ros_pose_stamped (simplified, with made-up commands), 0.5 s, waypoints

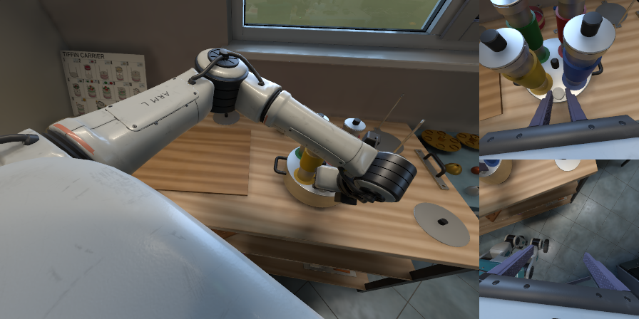R 269 -349 305, 0 0 -100, 0 -100 0, 128. L 512 14 111, 47 19 -86, 37 -93 0, 32. Base. Head 36 49. Camera 133 46 557, 53 39 -75, 59 -81 0
right_pose: {position: {x: 0.2695, y: -0.3489, z: 0.3053}, orientation: {x: 1.000, y: -0.001, z: 0.000, w: 0.000}}
right_gripper: {position: 0.1280}
left_pose: {position: {x: 0.5116, y: 0.0138, z: 0.1110}, orientation: {x: -0.948, y: -0.183, z: -0.256, w: 0.050}}
left_gripper: {position: 0.0322}
base: {forward: 0.0000, left: 0.0000, turn_left: 0.000}
head: {pan: 0.630, tilt: 0.849}

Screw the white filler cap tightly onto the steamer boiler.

right_pose: {position: {x: 0.2694, y: -0.3492, z: 0.3051}, orientation: {x: 1.000, y: -0.001, z: 0.000, w: 0.000}}
left_pose: {position: {x: 0.5191, y: 0.0229, z: 0.1105}, orientation: {x: -0.948, y: -0.183, z: -0.255, w: 0.049}}
left_gripper: {position: 0.0318}
head: {pan: 0.629, tilt: 0.849}
